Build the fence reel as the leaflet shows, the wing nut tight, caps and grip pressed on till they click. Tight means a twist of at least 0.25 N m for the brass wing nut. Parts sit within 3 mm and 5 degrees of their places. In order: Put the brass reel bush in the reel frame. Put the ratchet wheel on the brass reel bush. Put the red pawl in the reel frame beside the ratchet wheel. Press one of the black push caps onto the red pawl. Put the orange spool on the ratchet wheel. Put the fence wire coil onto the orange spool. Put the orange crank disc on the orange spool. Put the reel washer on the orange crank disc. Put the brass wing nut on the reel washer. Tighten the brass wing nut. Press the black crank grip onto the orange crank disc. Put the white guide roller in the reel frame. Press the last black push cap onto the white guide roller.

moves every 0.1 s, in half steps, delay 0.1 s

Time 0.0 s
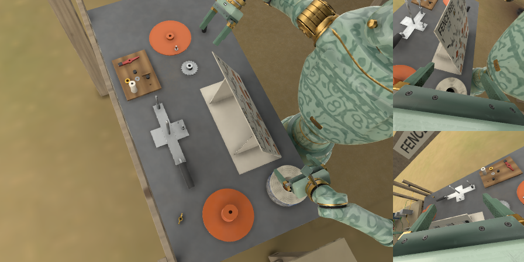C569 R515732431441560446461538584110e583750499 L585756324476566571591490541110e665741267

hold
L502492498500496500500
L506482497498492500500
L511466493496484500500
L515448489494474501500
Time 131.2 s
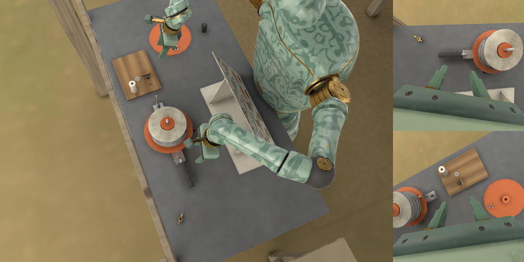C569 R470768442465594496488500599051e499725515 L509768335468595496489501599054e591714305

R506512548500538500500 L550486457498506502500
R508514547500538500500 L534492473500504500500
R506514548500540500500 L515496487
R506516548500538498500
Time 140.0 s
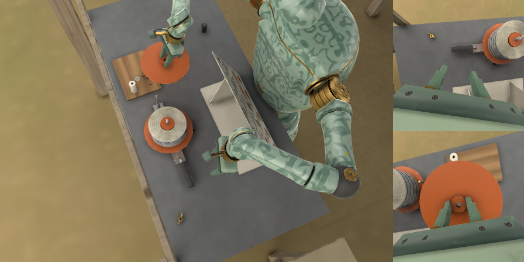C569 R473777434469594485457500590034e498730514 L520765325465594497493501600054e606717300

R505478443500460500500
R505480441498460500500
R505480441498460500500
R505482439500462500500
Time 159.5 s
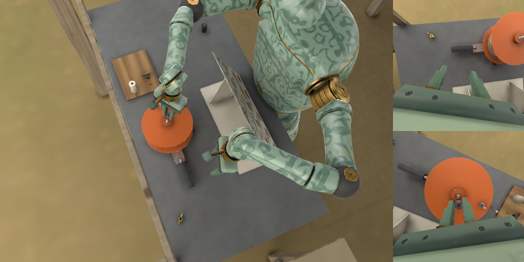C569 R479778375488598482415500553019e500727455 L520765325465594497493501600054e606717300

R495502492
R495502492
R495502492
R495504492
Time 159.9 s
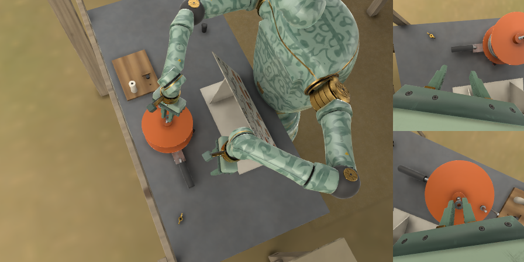C569 R478779373488598482415500553019e501727453 L520765325465594497493501600054e606717300

R497506494
R498506496
R500508498
R500510500
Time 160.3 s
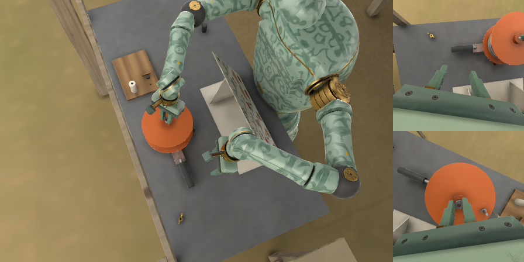C569 R477780372488598482415500553019e502728451 L520765325465594497493501600054e606717300

R500510502
R500510502
R500510500
R500510500
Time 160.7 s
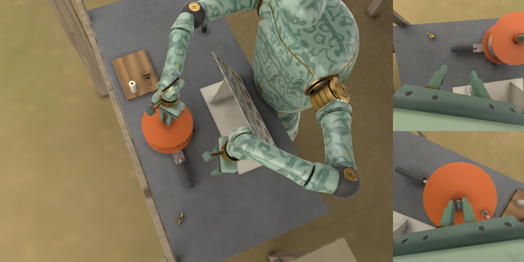C569 R477783372488598482415500553019e501730451 L520765325465594497493501600054e606717300

R502510502
R502508502
R500506502
R500506500
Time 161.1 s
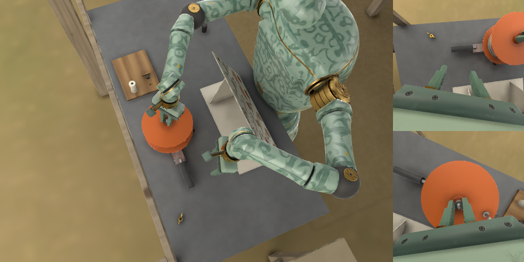C569 R477784372488598482415500553019e501730452 L520765325465594497493501600054e606717300

hold
R500500500
hold
hold
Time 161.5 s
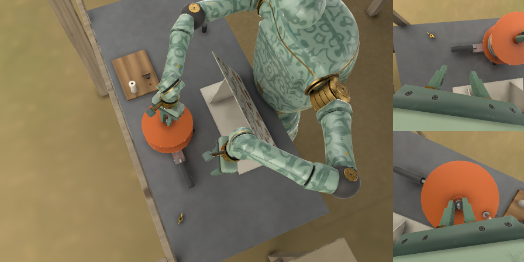C569 R477784372488598482415500553019e501730451 L520765325465594497493501600054e606717300

hold
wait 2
R502500502500500500512
hold
hold
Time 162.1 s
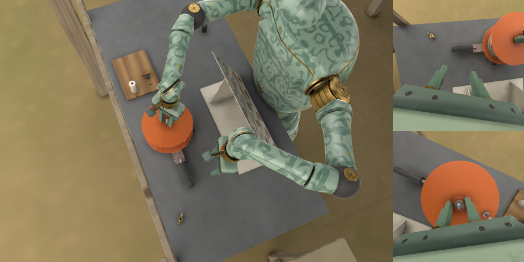C569 R477784372488598482415500553031e501730452 L520765325465594497493501600054e606717300

R500498500
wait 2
R500488502
R501476506500498500500
R496458518498496500500
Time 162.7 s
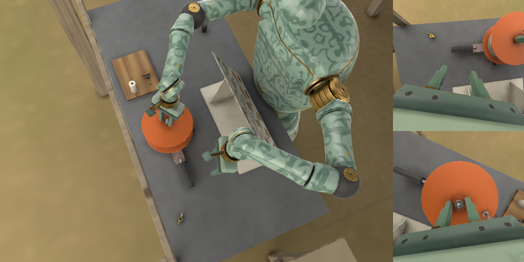C569 R477782372488598482415500553031e501729452 L520765325465594497493501600054e606717300

R489442533494492503500
R480430548492488505500
R475424560490486505500
R474426565490486505500
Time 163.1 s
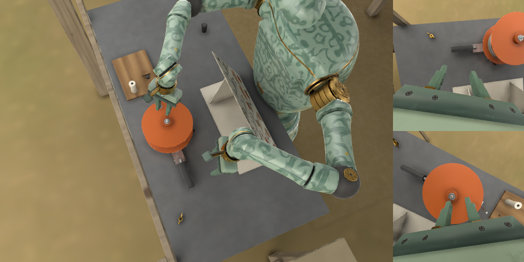C569 R473768381487596476411500546031e497722464 L520765325465594497493501600054e606717300

R473434561490486503500
R480450546492490503500
R487468529496494502500
R495482512498496500500
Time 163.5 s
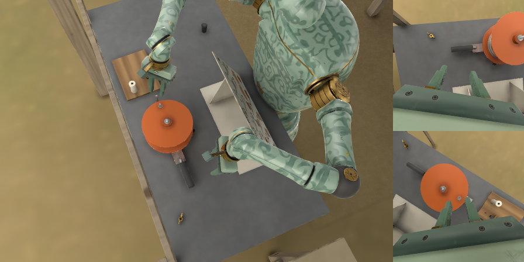C569 R469758391487594469408500540031e496719475 L520765325465594497493501600054e606717300

R498494504
hold
hold
hold
hold
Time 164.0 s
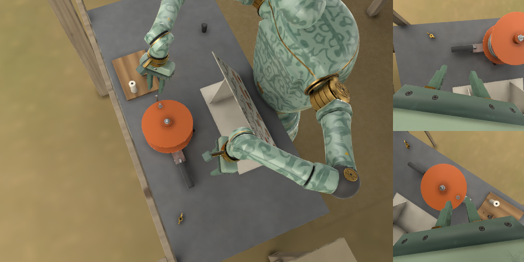C569 R468757392487594469408500538031e495718477 L520765325465594497493501600054e606717300

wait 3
B500502496
B498507485
R502500500 B496515469
R504498500 B495523453
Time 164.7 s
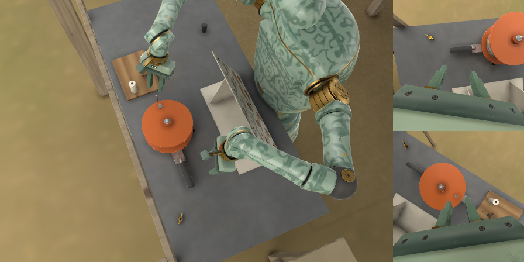C569 R468757396486594469409501542031e499718479 L517765327465594498498501600054e602717298

B494530441
B494534433
B493535430
B493535430
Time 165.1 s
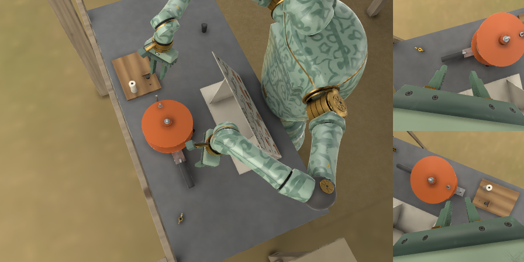C569 R470757409481594472417500556031e511718486 L506765333466594504514501599054e589717292

B494532435
B495528444
B496521457
B497514473
